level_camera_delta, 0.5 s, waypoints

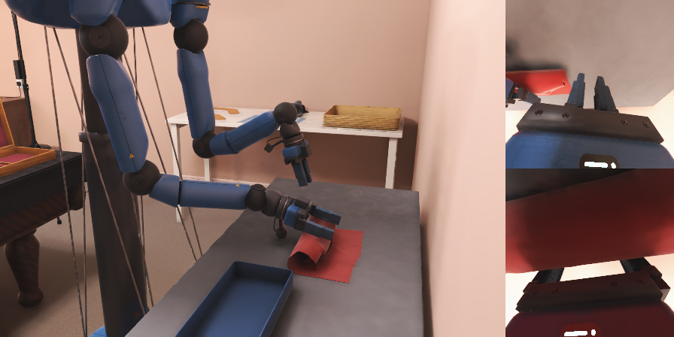R 210 493 1086, 91 24 -35, 36 1 93, 94. L 165 450 1344, 29 95 -10, 52 -7 85, 22. Base. Camera 568, 0 29 96, 100 1 0

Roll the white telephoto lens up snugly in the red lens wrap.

R502503498500500500500 L500500500 B500500500
